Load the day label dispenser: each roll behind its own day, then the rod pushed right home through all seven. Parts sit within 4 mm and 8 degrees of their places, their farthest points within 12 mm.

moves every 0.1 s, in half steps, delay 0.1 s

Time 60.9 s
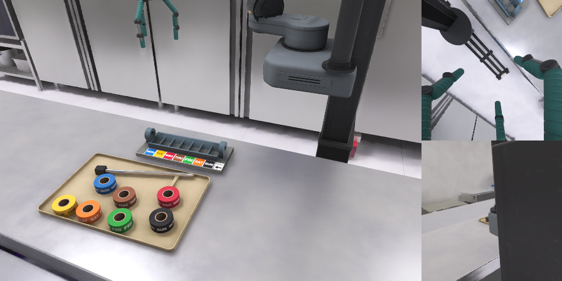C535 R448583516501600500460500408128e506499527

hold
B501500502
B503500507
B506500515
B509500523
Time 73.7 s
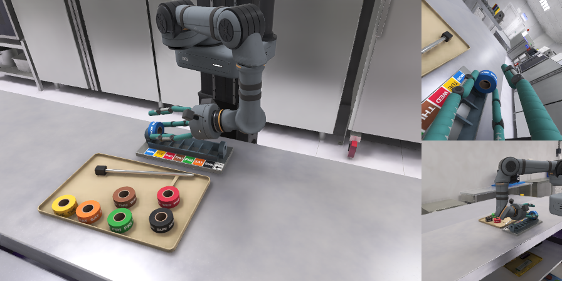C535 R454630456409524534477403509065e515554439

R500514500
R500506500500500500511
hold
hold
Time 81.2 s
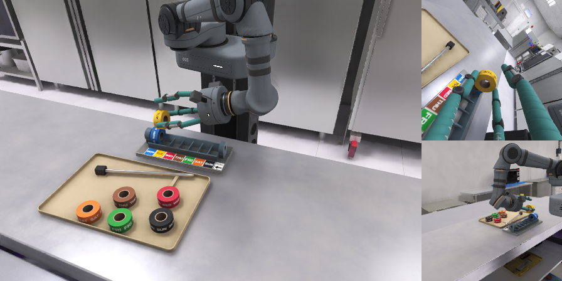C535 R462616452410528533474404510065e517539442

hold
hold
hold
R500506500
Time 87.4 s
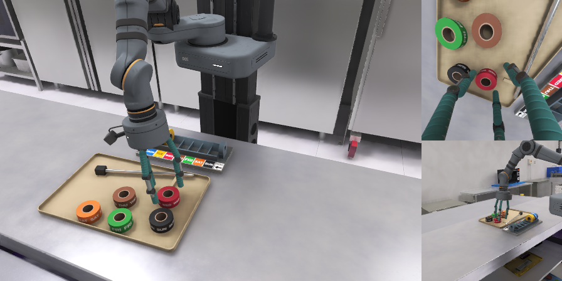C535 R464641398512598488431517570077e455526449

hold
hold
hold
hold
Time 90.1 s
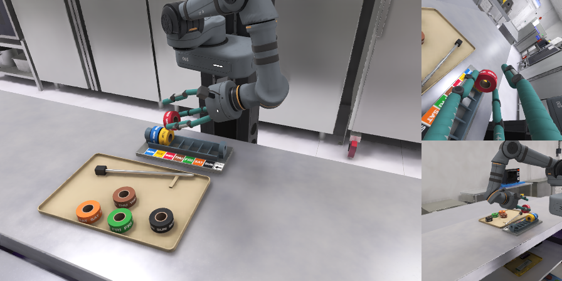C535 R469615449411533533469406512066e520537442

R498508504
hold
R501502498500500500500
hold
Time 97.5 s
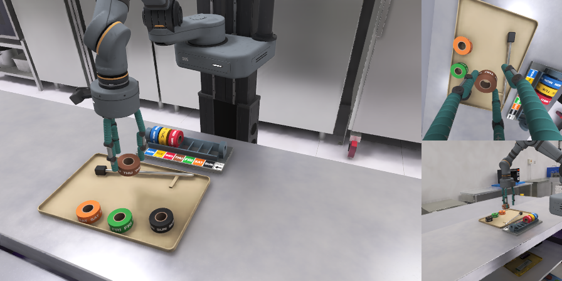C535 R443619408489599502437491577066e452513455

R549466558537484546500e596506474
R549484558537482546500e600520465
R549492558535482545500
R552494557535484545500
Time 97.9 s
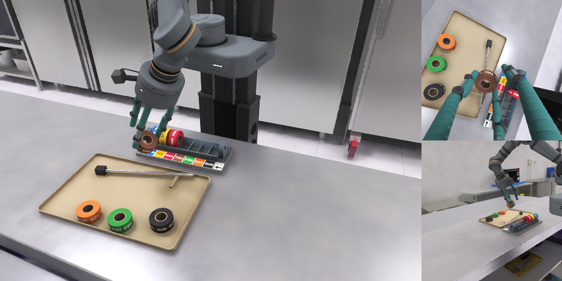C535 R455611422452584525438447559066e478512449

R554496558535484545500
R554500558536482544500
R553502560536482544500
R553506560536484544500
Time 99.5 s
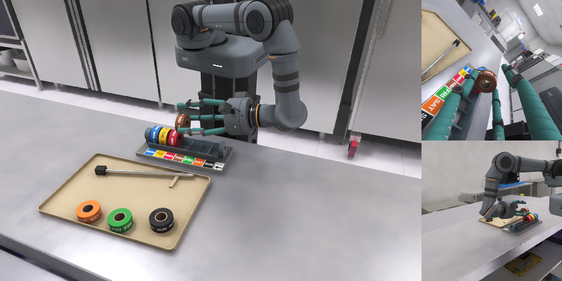C535 R477618447408520534481402507066e530548438

R500528500
R500542500
R500548500
R500548500
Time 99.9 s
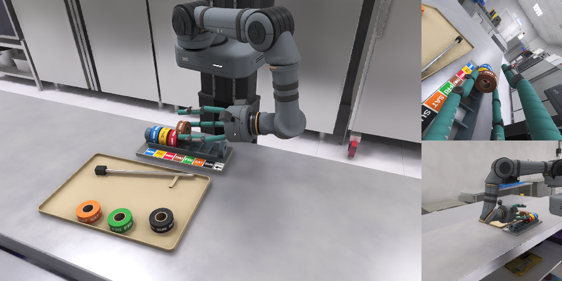C535 R477624447408519534482402507066e531553437

R500536500e495532502
R500524500
R500512500
R500506500500500500511
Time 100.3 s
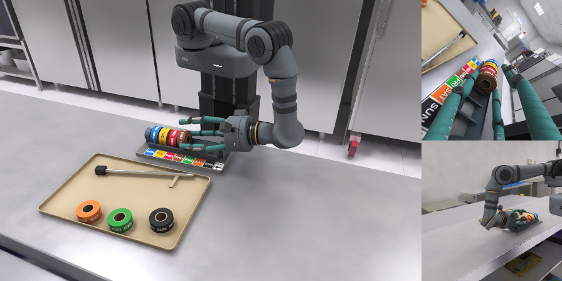C535 R477632447408520534481402507066e531561437

R500502500500500500500
hold
hold
hold
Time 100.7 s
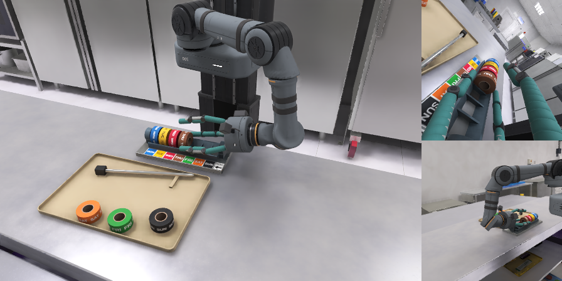C535 R477632447408520534481402507077e531562437

hold
R503494499
R505484498
R511462496
R513440490499500497500
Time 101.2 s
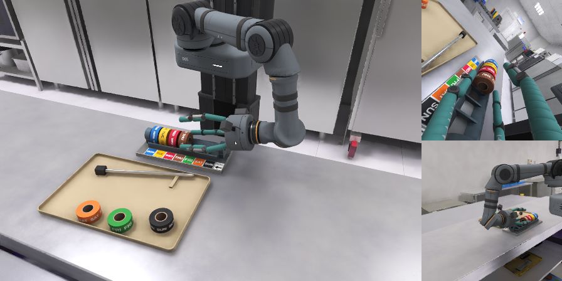C535 R478628447408520534481402507077e531557437

R502428479493504491500
R486426466487508486500
R466444446478514475500
R452466429471518466500
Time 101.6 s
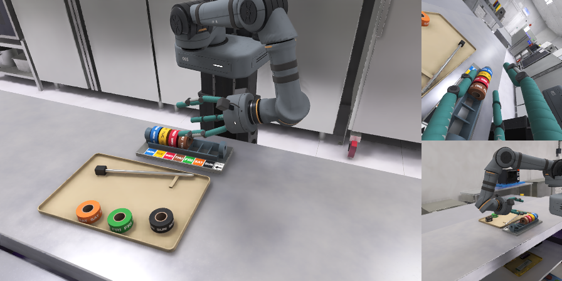C535 R476613439414536536469407519077e521536437

R444484422466520462500
R444496422465520461500e381444508
R444502422465518461500
R447502421465518459500
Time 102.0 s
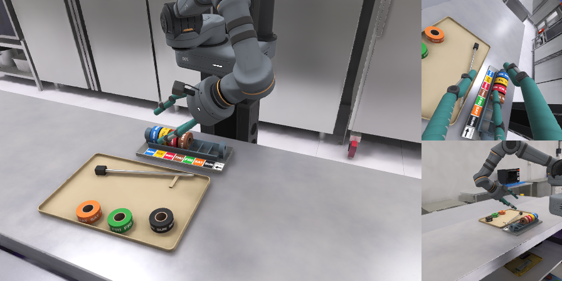C535 R464612422436568534449428547077e495523438

R447504421465520459500
R448506419464520458500
R448506419464518458500
R449508421464518458500
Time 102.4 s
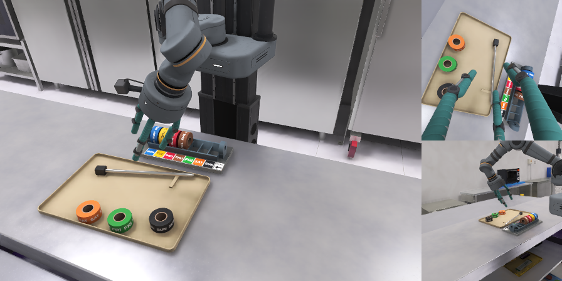C535 R454612406462589523441457568077e478518440

R451518420464518458500
R452532419464518458500
R456554425466518462500
R462570436470516468500
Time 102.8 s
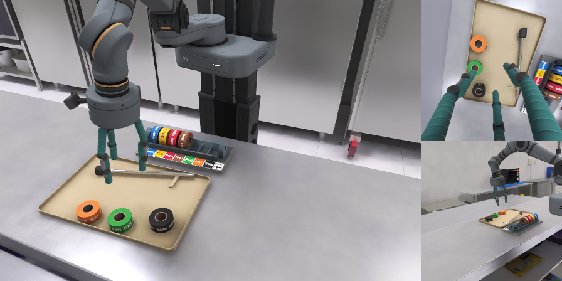C535 R442619387496600499446499584077e453523442

R478572456479510478500
R491564476488504488500
R501546492493502495500
R505526498
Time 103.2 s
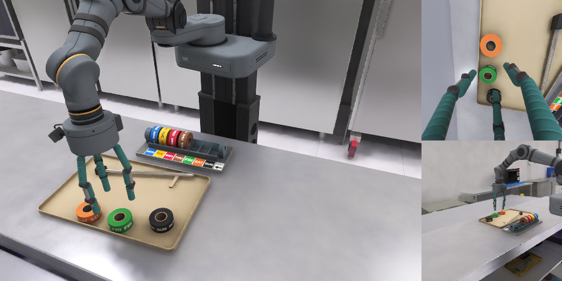C535 R438632381507599489451513586077e445532440

hold
hold
hold
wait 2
R502502501
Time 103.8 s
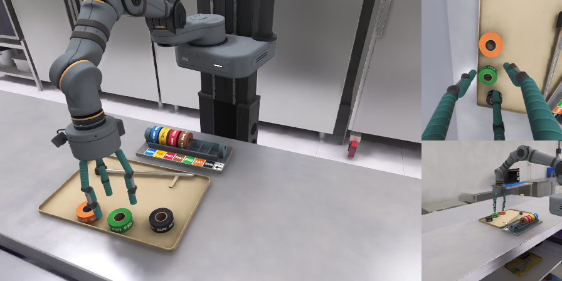C535 R439633380507599488451514586077e445532440

hold
hold
hold
R500504500
R500508500
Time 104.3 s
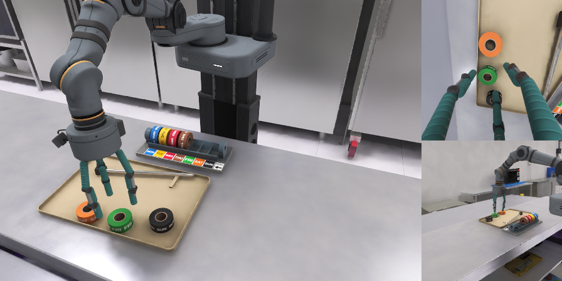C535 R439634381507599488451514586077e446532440

R502518501
R502528501e497520501
R500532500
R498528499498500499485
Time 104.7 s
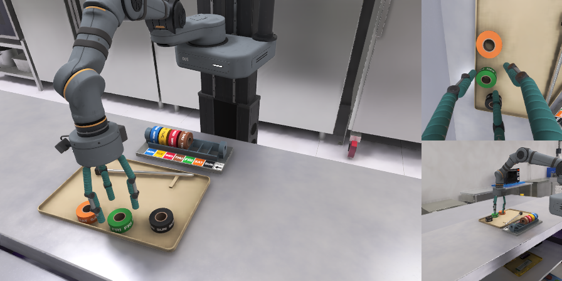C535 R439639381507599488451513586077e445536439

R498520499
R500512500
hold
hold
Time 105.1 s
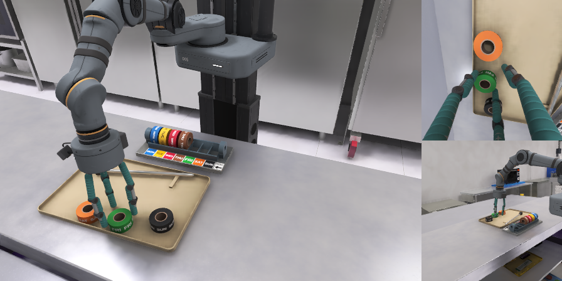C535 R439642381507599488451514586065e445538439

hold
hold
R500500500500500500506
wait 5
R498500499
hold
hold
hold
R500494500
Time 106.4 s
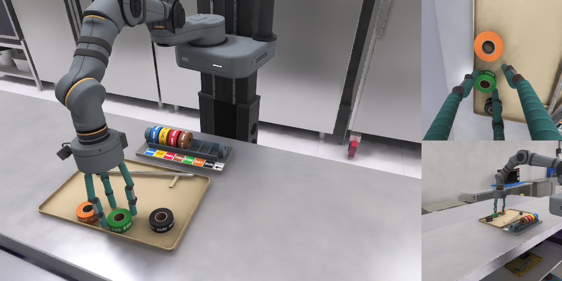C535 R439642381507599488451514586065e445538439

R500482500
R501460503502500501500
R505440509505498504500
R516422524512494514500
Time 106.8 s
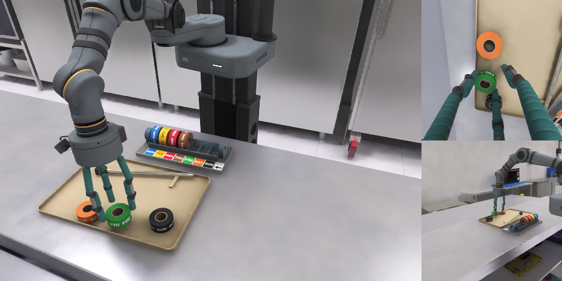C535 R439634381506599489451513586065e446533441

R529412543519490521500
R544412560528484532500
R554422573535482539500
R556446578538482543500
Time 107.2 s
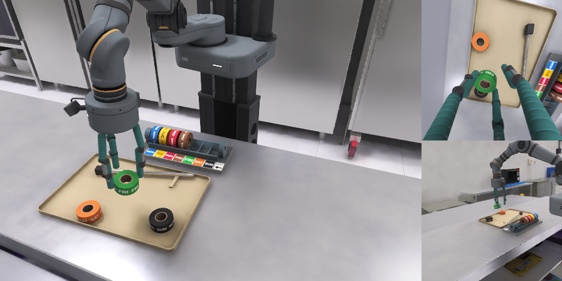C535 R447616394485599506442486580065e461519443

R557468579540480543500
R556484578539480545500
R558494577538480544500
R560498578538480544500
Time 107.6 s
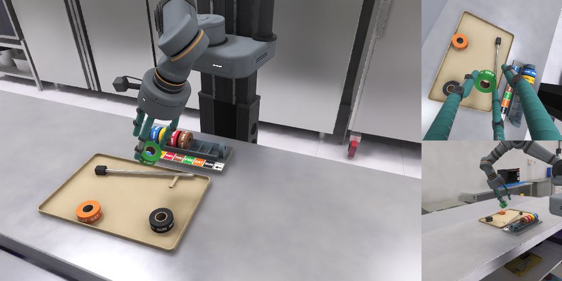C535 R460611411452584526442447562065e483518440

R560498578538480544500
R560498578538482543500
R560502578538482543500
R560508578536480542500e621574493
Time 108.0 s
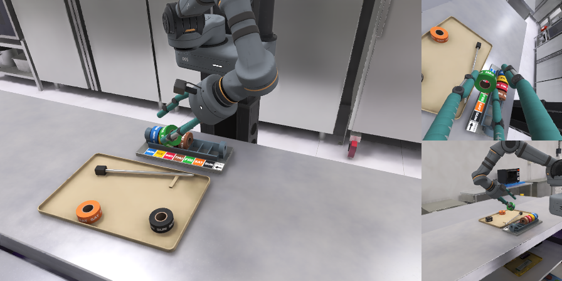C535 R473611428425555537457417535065e508527436

R559512575535480541500e618586503
R550522567531484535500
R540532554523488527500
R523528532513494514500
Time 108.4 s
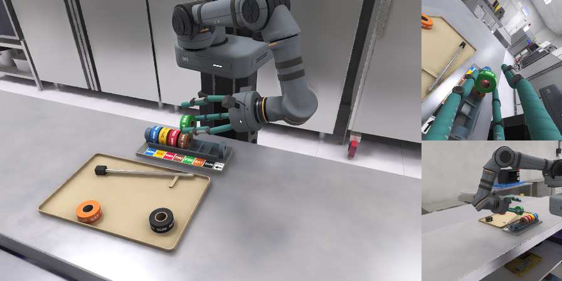C535 R483614441410526535477403511065e527541437

R510516513505498504500
R500508504
hold
hold
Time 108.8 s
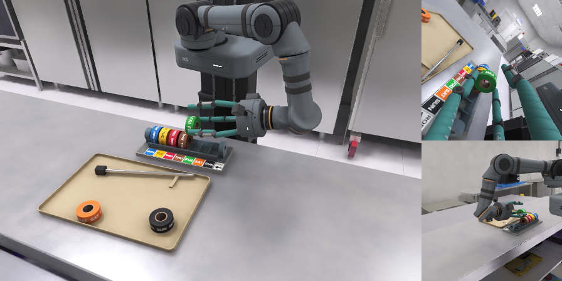C535 R485617444408520534481402507065e534549438

hold
hold
R498504499
R498512499
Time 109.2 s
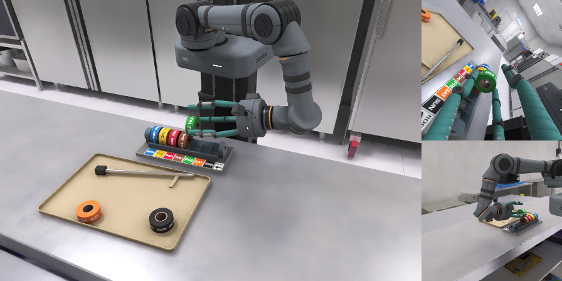C535 R485618444408520534481402507065e534550438

R500528500
R500542500
R500546500501500498500
R500546500501500498500
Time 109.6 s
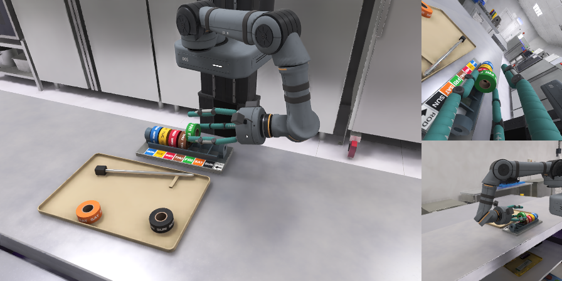C535 R485626444408520534481402507065e535557437

R500536500
R500524500
R500512500
R500506500500500500512
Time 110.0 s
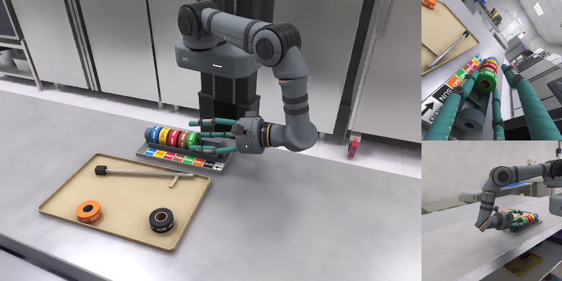C535 R485631444408520534481402507065e536563437

hold
hold
hold
hold
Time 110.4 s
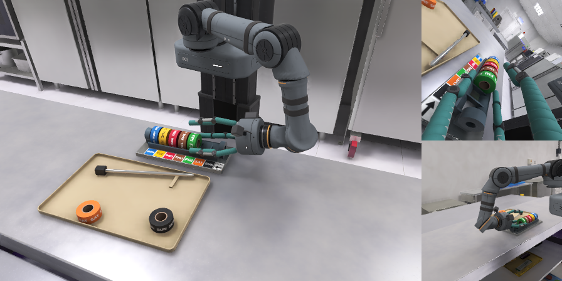C535 R485632444408520535481402507077e536563436

hold
R503494499
R505484498
R511460496
R512438492499502497500
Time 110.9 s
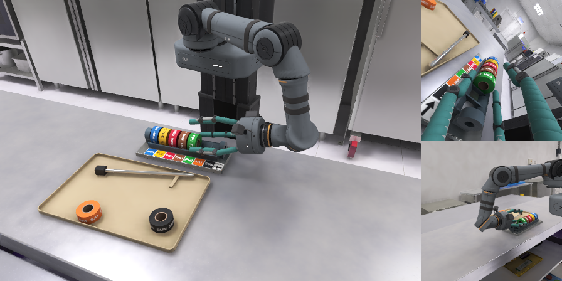C535 R485629444408520535481402506077e536559437

R495428481493504491500
R471428470485510485500e433400499
R441446455475516476500
R419468441469520467500
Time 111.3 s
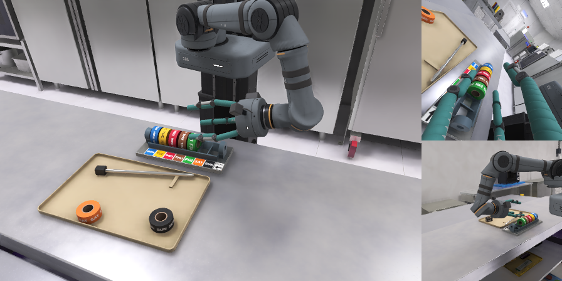C535 R483614439413532537472405516077e523538436

R410486435466522463500
R411496433464522463500
R413500434462522462500
R413502434462522462500
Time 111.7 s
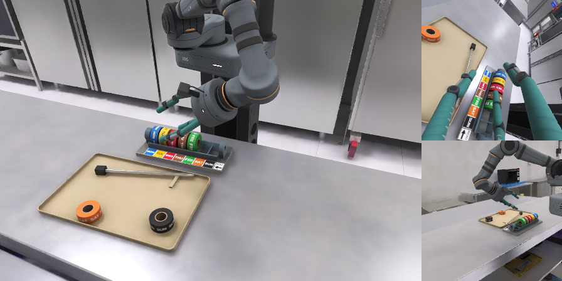C535 R464611424433565537453425546077e493522438

R413504434463522460500
R413504434463520460500
R415506435463520460500e381486534
R417508434463522460500e384502531
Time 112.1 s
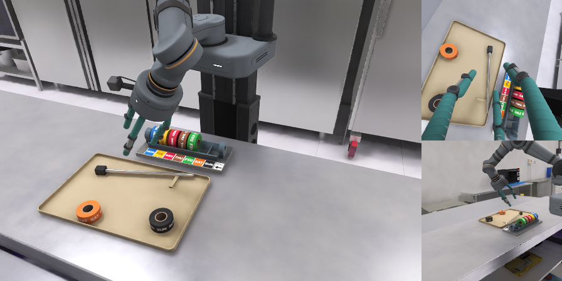C535 R447612411458587526445453569077e472516442

R415518433462522462500
R418532432462520462500
R427552436464518463500
R437568445468516469500
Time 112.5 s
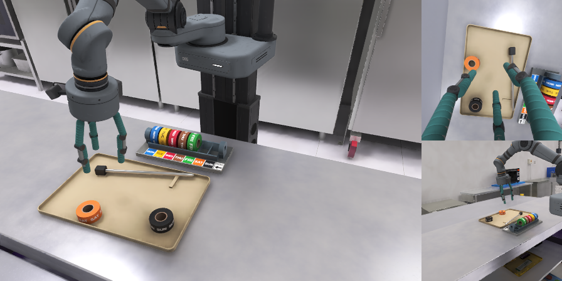C535 R426617395492600502451495587077e443523447

R457574462476512479500
R480566481488506488500
R499546493493502495500
R505526498
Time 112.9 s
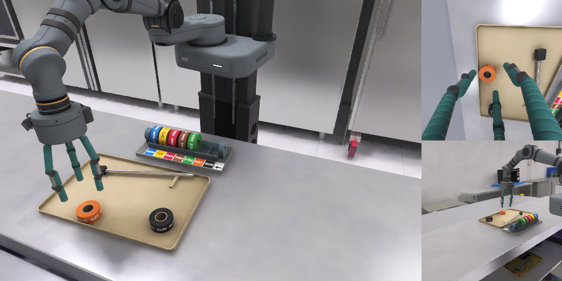C535 R418632388506599488459513590077e433532446

hold
R502504501
hold
hold
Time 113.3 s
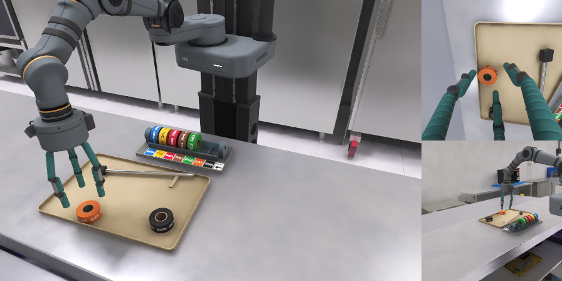C535 R418634388506599487459514590077e433533446

R502504501
R503508499
R503518499
R501526498
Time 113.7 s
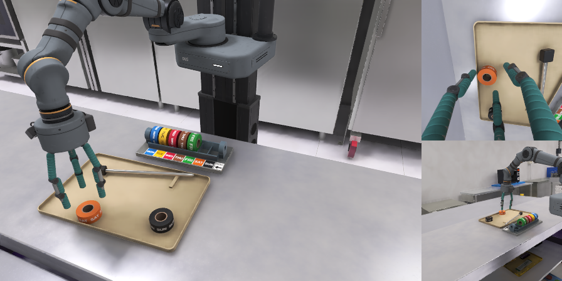C535 R418635388506599487459514590077e433534446

R501532498
R500530500502500501484
R500520500
R500512500
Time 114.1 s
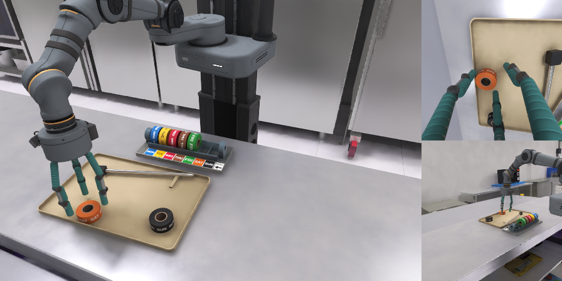C535 R419641388506599488459513590076e433538444

hold
hold
hold
hold
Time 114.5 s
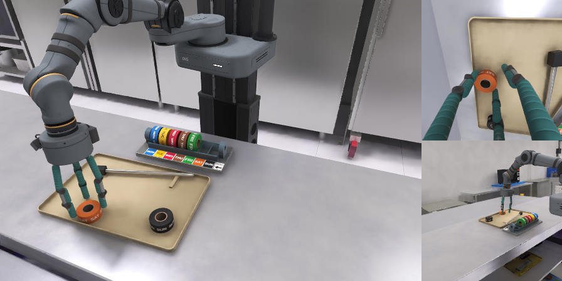C535 R419642388506599488459513590066e433538444

R500494500500500500506
R500484500
R504460502
R508436508503498503500
R527418523512494512500
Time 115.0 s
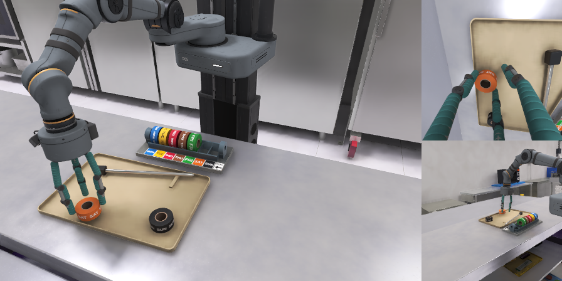C535 R419636388505599488459513590066e434532446

R551412537521488522500
R573414549531482533500
R585422560538480538500
R590446565541478542500
